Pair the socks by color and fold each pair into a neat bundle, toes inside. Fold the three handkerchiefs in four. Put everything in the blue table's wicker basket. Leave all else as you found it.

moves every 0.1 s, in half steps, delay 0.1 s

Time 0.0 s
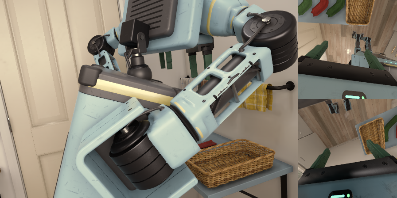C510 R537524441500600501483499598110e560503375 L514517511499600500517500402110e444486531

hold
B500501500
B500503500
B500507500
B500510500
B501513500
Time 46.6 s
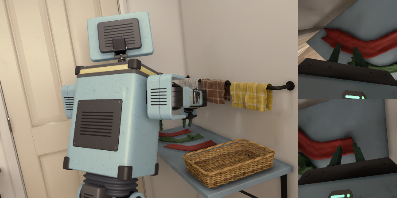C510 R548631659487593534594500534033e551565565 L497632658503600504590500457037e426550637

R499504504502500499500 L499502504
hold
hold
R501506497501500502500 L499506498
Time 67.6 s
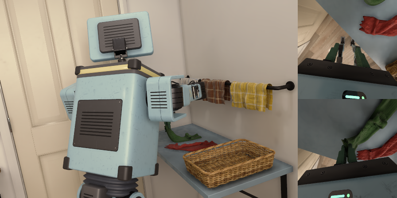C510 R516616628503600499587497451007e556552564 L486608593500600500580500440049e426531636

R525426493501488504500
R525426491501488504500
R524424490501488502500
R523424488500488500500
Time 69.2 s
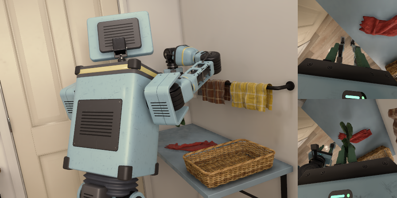C510 R532554609501600501600500494007e572517546 L486608593500600500580500440049e426531636

R505486490
R501494497
R500500500
hold
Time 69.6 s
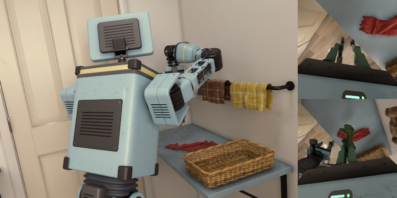C510 R532552608500600500600500496007e573516545 L486608593500600500580500440049e426531636

hold
hold
hold
hold
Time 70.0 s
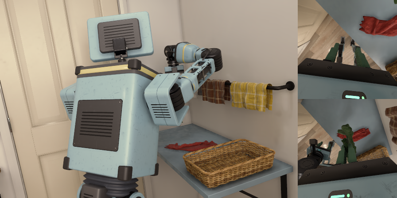C510 R532552608500600500600500496007e573516545 L486608593500600500580500440049e426531636

hold
hold
hold
hold
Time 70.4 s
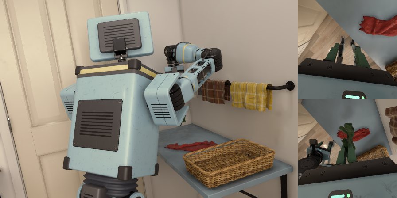C510 R532552608500600500600500496007e573516545 L486608593500600500580500440049e426531636

hold
hold
hold
hold
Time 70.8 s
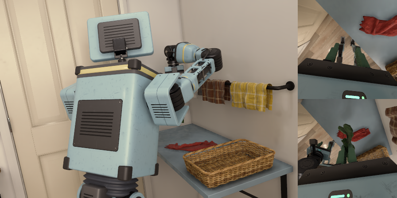C510 R532552608500600500600500496007e573516545 L486608593500600500580500440049e426531636

hold
hold
hold
hold
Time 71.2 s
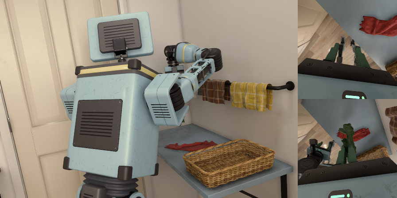C510 R532552608500600500600500496007e573516545 L486608593500600500580500440049e426531636

hold
hold
hold
hold
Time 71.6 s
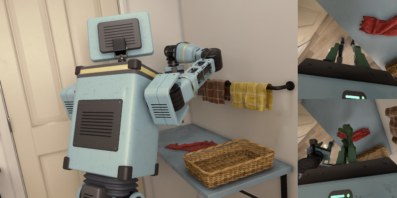C510 R532552608500600500600500496007e573516545 L486608593500600500580500440049e426531636

hold
hold
hold
hold
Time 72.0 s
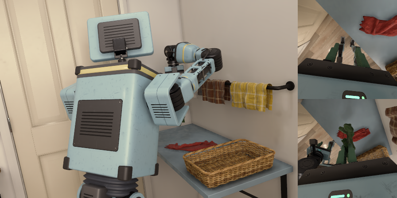C510 R532552608500600500600500496007e573516545 L486608593500600500580500440049e426531636

B495502494
B483505480
B468510462
B456515448
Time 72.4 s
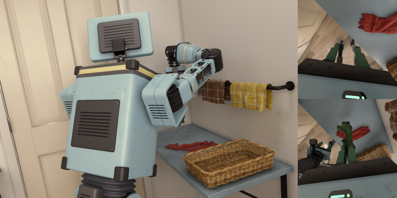C510 R533553599500600499600500490007e569516533 L486608587499600499576500435049e428531632

B449518440
B448519439
B453517444
B462513455
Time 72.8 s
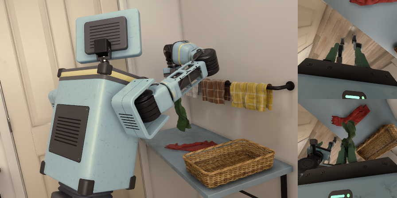C510 R527552568500600500596500473007e552516497 L479608565500600500563500422049e431531621

B475508470
B490504488
hold
hold
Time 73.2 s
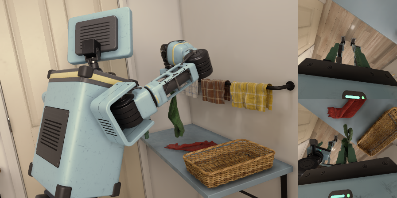C510 R525552559500600500595500468007e546516487 L477608559500600500559500419049e432531617

hold
hold
hold
hold
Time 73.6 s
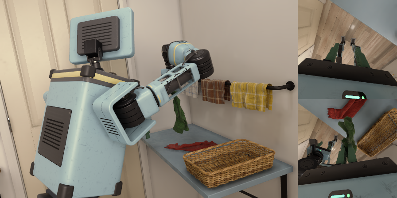C510 R525552560500600500595500468007e546516488 L477608559500600500559500419049e432531617

hold
hold
hold
hold
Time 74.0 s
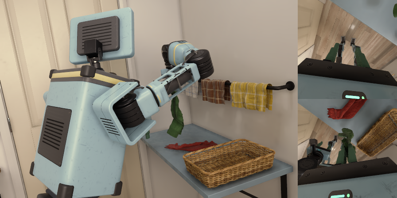C510 R525552560500600500595500468007e546516488 L477608559500600500559500419049e432531617

hold
hold
hold
hold
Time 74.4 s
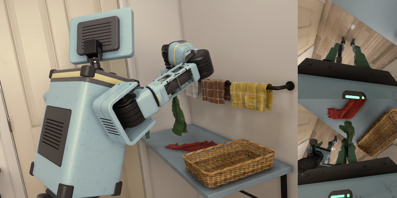C510 R525552560500600500595500468007e546516488 L477608559500600500559500419049e432531617

hold
hold
hold
hold
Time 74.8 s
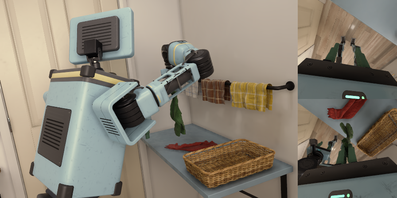C510 R525552560500600500595500468007e546516488 L477608559500600500559500419049e432531617

hold
hold
hold
hold
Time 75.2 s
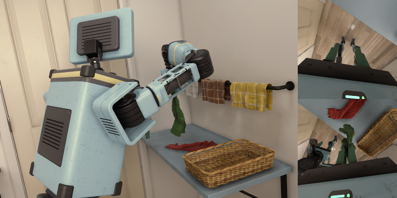C510 R525552560500600500595500468007e546516488 L477608559500600500559500419049e432531617

hold
hold
hold
hold
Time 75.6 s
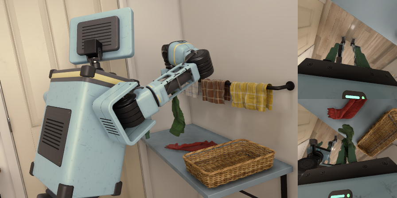C510 R525552560500600500595500468007e546516488 L477608559500600500559500419049e432531617

hold
hold
hold
hold
